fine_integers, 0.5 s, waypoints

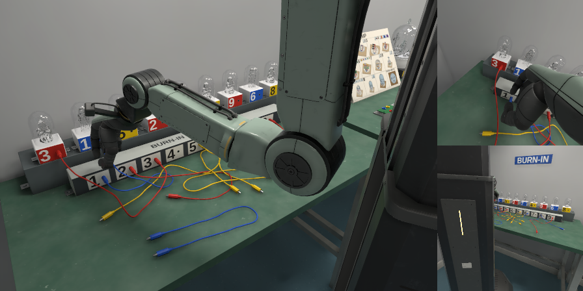R 531 -49 123, 18 28 -94, 84 -54 0, 11, tips 22 35 129, 23 78 130, 8 52 89, -13 48 79. Base. Camera 9 427 554, 34 -79 -51, -92 -39 0
53060,-4927,12347,-25902,-14076,-4347,1149,2245,3461,12916,2327,7840,13050,815,5200,8898,-1341,4827,7937,0,0,0

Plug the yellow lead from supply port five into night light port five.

49813,-5469,10461,-21357,-19271,-3826,1159,2219,3395,12906,2298,7802,13077,743,5192,8918,-1344,4853,7912,13,0,-4
